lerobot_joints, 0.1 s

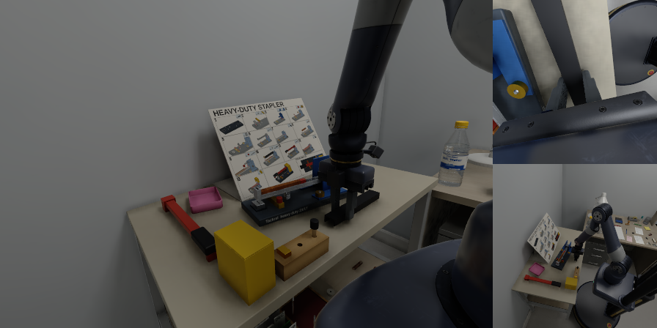R joints 16 47 108 0 25 59, 409 -99 20, 0 0 -100, -97 -26 0, 27. Torso joints 537. Camera 24 268 318, 90 -31 -31, -35 -93 -8
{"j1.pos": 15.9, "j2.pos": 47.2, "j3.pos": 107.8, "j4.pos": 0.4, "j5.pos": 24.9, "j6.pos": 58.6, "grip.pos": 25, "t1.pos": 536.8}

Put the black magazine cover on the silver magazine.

{"j1.pos": 15.5, "j2.pos": 41.5, "j3.pos": 108.2, "j4.pos": 0.3, "j5.pos": 30.3, "j6.pos": 59.6, "grip.pos": 1, "t1.pos": 536.9}
